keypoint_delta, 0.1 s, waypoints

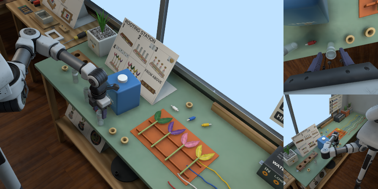R -133 1068 889, 0 100 1, 66 1 -75, 56. Base. Camera 1156, 4 72 69, 100 -6 0

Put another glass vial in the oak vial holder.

R500528500501500499501500499 B500500500
